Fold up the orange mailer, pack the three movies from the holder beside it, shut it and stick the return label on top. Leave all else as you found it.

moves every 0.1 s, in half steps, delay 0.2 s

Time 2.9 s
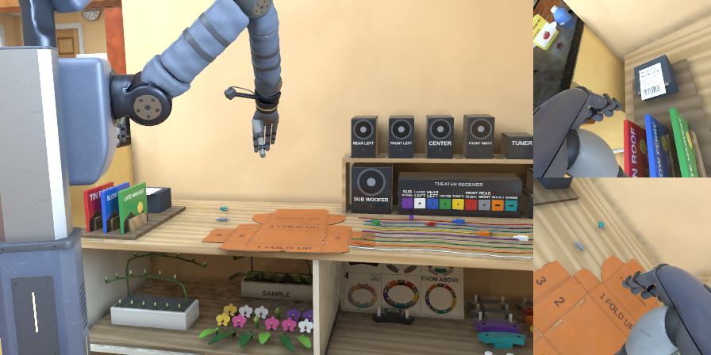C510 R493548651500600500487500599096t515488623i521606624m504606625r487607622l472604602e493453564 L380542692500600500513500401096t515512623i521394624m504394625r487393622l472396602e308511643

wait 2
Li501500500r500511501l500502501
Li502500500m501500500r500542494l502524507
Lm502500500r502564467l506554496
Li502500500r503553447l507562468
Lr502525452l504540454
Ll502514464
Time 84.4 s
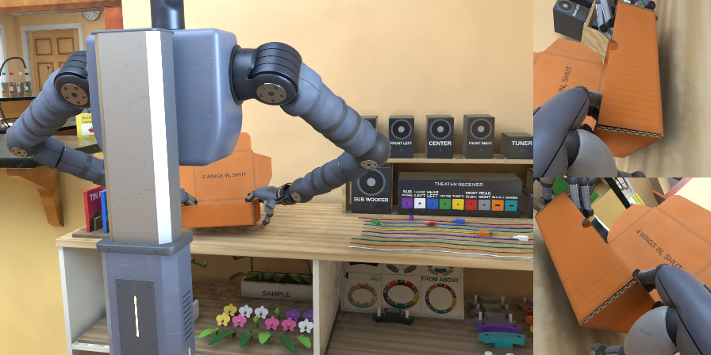C510 R489601678471582550435445553059t526509624i524583625m503584625r490540566l479539559e561541585 L429602681512582557408531475056t515492624i524414625m503427623r490460566l479461560e337533619

R511444501497504500500t489507500i500493500m503500500 L493450504499496499500t500492500i500508500m502501500
R528452504489510499500t489512500i500487500m504502500 L487458504496484496500t500487500i500513500m502500500e489470502
R548460508480518496500t491512500m504502501 L481466506491472492500t500487500m501500500
R567464512473526494500t497511500i500502500m501500500 L472468511487462488500t500493500i500508500m500501500
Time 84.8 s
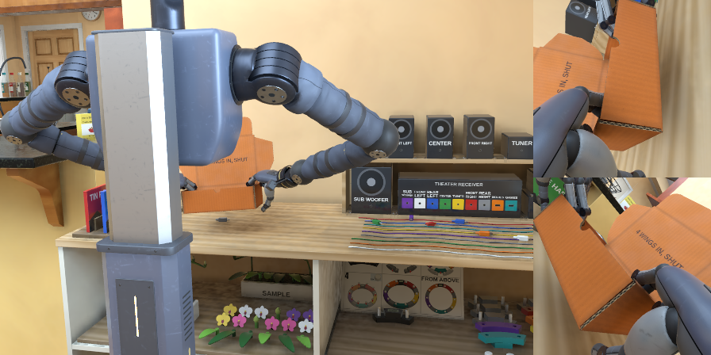C510 R490589678472583548436446555055t521512624i524580625m504583625r490540566l479539559e566535584 L429591681512582556409532472055t515488624i524418625m506419625r490460566l479461560e334525621

R583466517469532495500t499506500i499500500m498499500 L462474515484452485500i499503500m498511499l500500499
R599466524465536497500t500502499i498495500m497492499r500500499 L448476520481442485500t501489498i497514499m496524498r500499498l501500497
R613468530463542498500t501511497i495483499m494481499r500500497l500500498 L433480525478432485500t502478494i495525498m494535497r500500497
R624470537463548501500t502522493i492475497m491471498 L415484531477424483500t502475492i493530498m491541496r500500497
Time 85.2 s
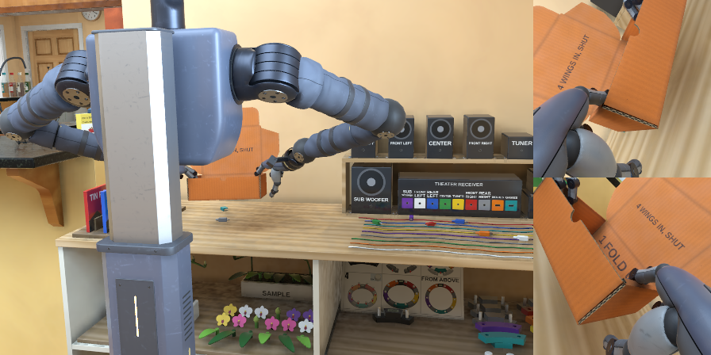C510 R498581679481592534444461573053t515524624i529584625m514599625r490540566l479539559e570523587 L429582681509587549424537447062t515479624i528408625m514395625r490460566l478461559e333522621

R496508496507496502500t502518495i489476498m490474500 L499508499505510503500t501483494r500500497l501500497
Rt500498501i488484501m486475502r500500501 Lt500494498i489529499r500500497
Rt498475505i495500501m491485500r500500502l500500502 Lt500501501i493521498r500500497
Rt498470505i499508501m495492500 Lt500497499i497514497m495525495r500500497l500500498
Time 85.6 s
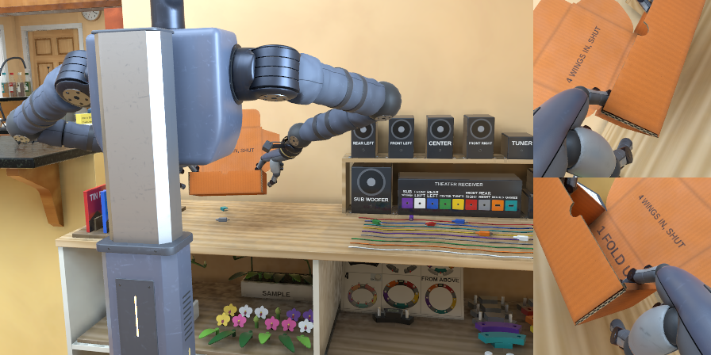C510 R496580679487596526440471574025t517542619i527574625m513590625r490540563l479539558e569513594 L432580681505589545426534442020t517454617i526425625m512412625r490460562l479461556e336523624

Ri498507500m494488499r500500502 Ll500500498
Rm493484499 Li498514497r500499497l500499498
Ri496501499m492481498
Rt500502500i496501500m492484499 Lt500503501i498509498m496520495l500499499
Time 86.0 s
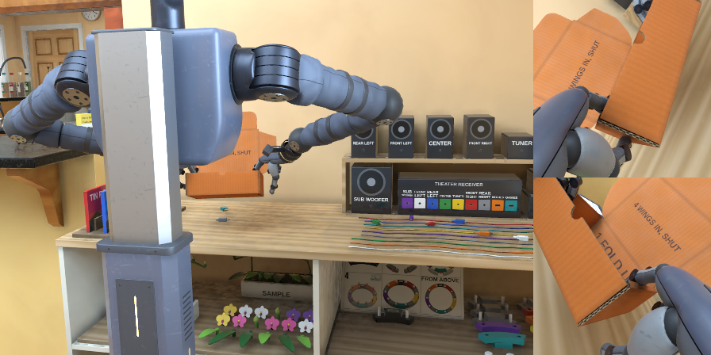C510 R496579679483595528442468575062t515513624i526584626m513595626r490540566l479539559e570516592 L432579680509588546428537442014t517452617i524430624m510417626r491460559l479461553e335523623

R524512500504510502500t500511500i498500500m493500500 L473520506503494503500r499499499l500499499
R519532494510512502500t500512500m493501500 L467538505510498502500t500505502i498508498e492510483
R512554487515516502500t500510500i499499500m494501500 L463556504515500502500m496519496r499499499l500499499
R507564481521518503500i498498500m494500500 L460570501518502502500r500499499l500499499
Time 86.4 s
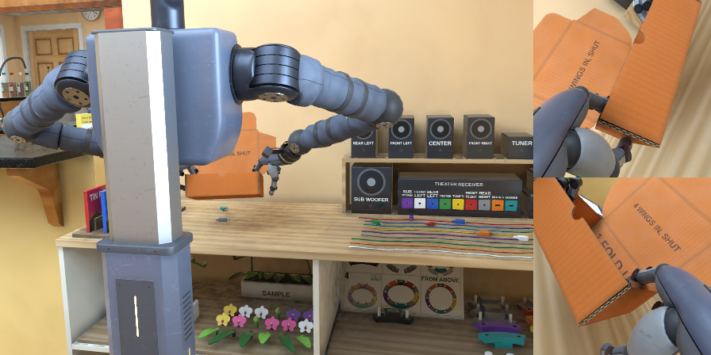C510 R495581678483594530443466575061t515517624i525587625m512598625r490540566l479539560e570517591 L432581680510588547428539443016t517455618i524430625m510417626r490459557l479459552e335524622

R507570478523518501500t500503499i498493501m494494501r500500499l500500499 L462576499521502503500t500500501r500498499
R508570479521518503500t501513496i497487500m494487501r500500497l501500497 L462576499520502501500t500499499m496520495
R512564487517516504500t502524492i497480499m494481500 L464570502515500502500t500498499i499509498
R517556492513512502500t502523492i497482499m494481500r500500497 L470562505510498502500e505530479
